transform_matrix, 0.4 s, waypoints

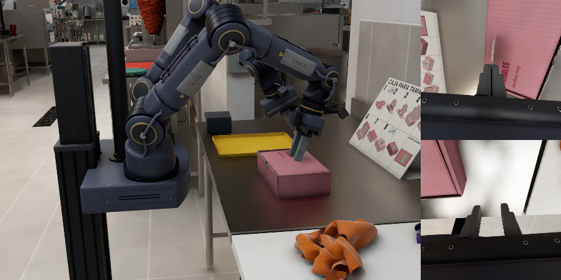R 458 -241 960, -30 -1 -95, 4 -100 -1, 30. L 505 -41 985, 47 2 -88, -88 -3 -47, 0. Base. Camera 100 -1421 1366, 10 95 -28, 99 -11 -2
right matrix: 0.952 0.044 -0.303 0.458 0.044 -0.999 -0.007 -0.241 -0.303 -0.007 -0.953 0.960; gripper: 0.030
left matrix: 0.039 -0.882 0.471 0.505 -0.999 -0.031 0.024 -0.041 -0.006 -0.471 -0.882 0.985; gripper: 0.000
base: 0.000 0.000 0.000

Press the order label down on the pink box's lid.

right matrix: 0.952 0.044 -0.304 0.510 0.044 -0.999 -0.007 -0.169 -0.304 -0.007 -0.953 0.947
left matrix: 0.012 -0.859 0.512 0.484 -1.000 -0.011 0.006 -0.051 0.001 -0.512 -0.859 0.944
